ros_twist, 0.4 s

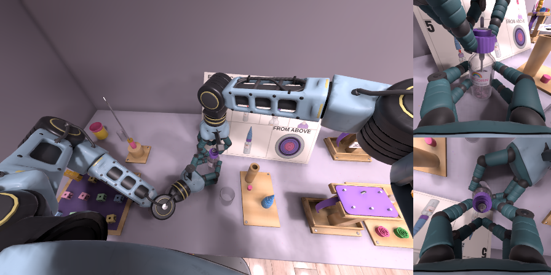R 425 93 111, -1 1 -100, -45 89 1, 25, tips 19 -20 130, 19 21 130, -19 5 126, -19 -5 126. L 406 86 47, 89 -44 -15, -44 -90 0, 33, tips 18 24 131, 19 -25 131, -19 -26 131, -19 25 130. Base. Head 17 52. Camera 125 24 559, 59 18 -79, 29 -96 0

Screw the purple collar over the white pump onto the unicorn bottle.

right_twist: {linear: {x: -0.009, y: -0.038, z: -0.001}, angular: {x: 0.00, y: 0.00, z: -2.16}}
right_gripper: {position: 0.010}
right_thumb: {thumb_x: 0.000, thumb_y: -0.003, thumb_z: 0.003}
right_index: {index_x: 0.000, index_y: 0.000, index_z: 0.000}
right_middle: {middle_x: 0.000, middle_y: 0.003, middle_z: 0.003}
right_ring: {ring_x: 0.000, ring_y: -0.003, ring_z: 0.001}
left_twist: {linear: {x: 0.000, y: 0.000, z: 0.000}, angular: {x: 0.00, y: 0.00, z: 0.00}}
left_gripper: {position: 0.018}
left_thumb: {thumb_x: 0.000, thumb_y: 0.000, thumb_z: 0.000}
left_index: {index_x: 0.000, index_y: 0.000, index_z: 0.000}
left_middle: {middle_x: 0.000, middle_y: 0.000, middle_z: 0.000}
left_ring: {ring_x: 0.000, ring_y: 0.000, ring_z: 0.000}
cmd_vel: {linear: {x: 0.000, y: 0.000}, angular: {z: 0.000}}
head: {pan: 0.00, tilt: 0.00}
